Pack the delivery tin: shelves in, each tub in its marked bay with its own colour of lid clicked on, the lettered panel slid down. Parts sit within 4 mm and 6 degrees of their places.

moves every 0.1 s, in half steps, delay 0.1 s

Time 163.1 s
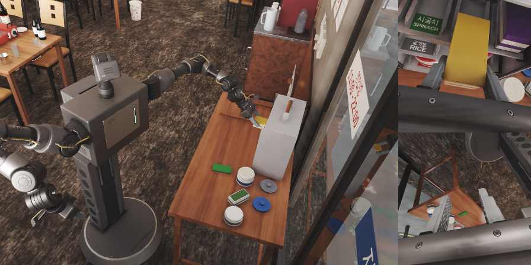C541 R400753424525590536418500558046e331659431 L605782605570565471461500408054e509724667

L566498472
L565498475
Re500502500 L560500477e545490451
L546502481
L530504488
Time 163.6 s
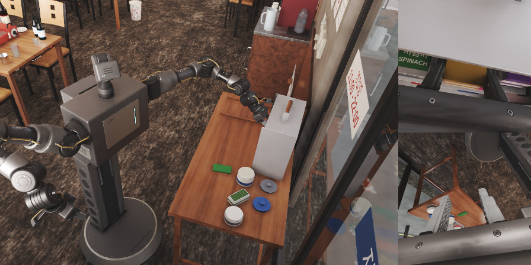C541 R400753424525590536418500558046e331659431 L622783598570565471462500408054e522723654

L513506495
L504504500501500502510
L501504502501500502507
hold
hold
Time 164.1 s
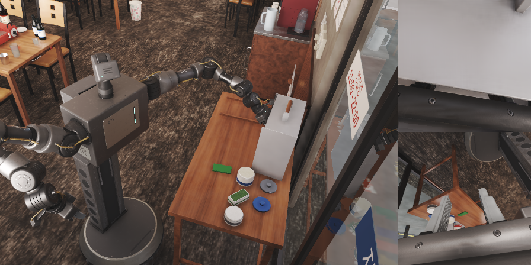C541 R400753424525590536418500558046e330660431 L625783597570565471462500408064e525722650

L494500502
L469498513
L439498525
L422496532
L424494532
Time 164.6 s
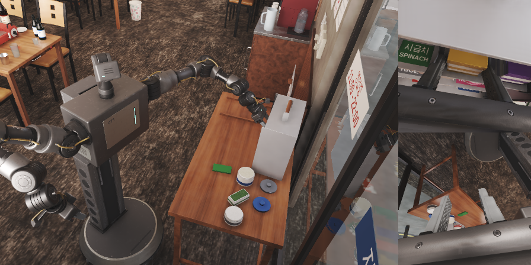C541 R400753424525590536418500558046e330660431 L617783600570565471462500408061e521723655

L453496517
L483500505
hold
hold
L471528482504496516509
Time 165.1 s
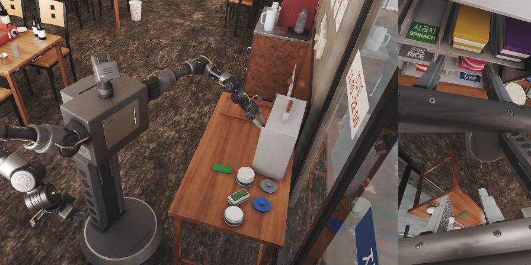C541 R400753424525590536418500558046e330660431 L609783603570565471462500408061e513724663

L437556463508494529500
L423570450510492535500
L423574450510492535500
L423572452510492535500
Re500500500 L420572453511492537500e548494443
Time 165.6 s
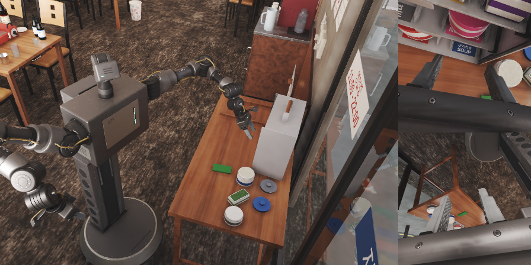C541 R400753424525590536418500558046e330660431 L592798594553582480467498405070e519723657

L420570453510492535500e550494438
L419568451510492535500
L419570451511494537500
L422568453510494535500
L420568453510492535500
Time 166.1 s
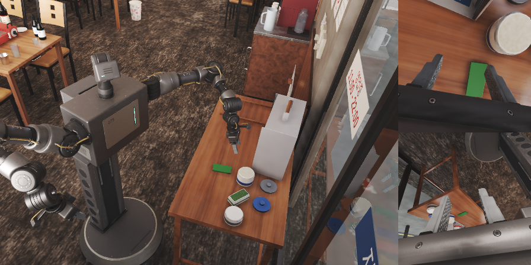C541 R400753424525590536418500558046e330660431 L571816581526596491475498403070e531724641

L422566454510492535500
L434568461509494531500
L448568470506494524500e520532440
L469572483504496514500e512534456
L488570492e507532469
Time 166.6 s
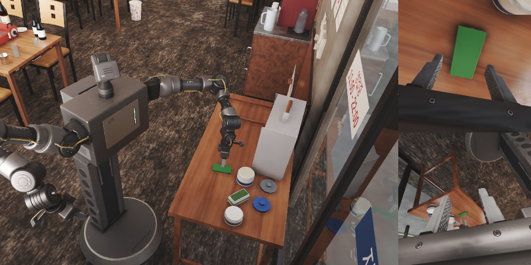C541 R400753424525590536418500558046e330659431 L555834572501600500481500402070e539731623

L497546499e501528487
L500514500e499510498
hold
hold
hold
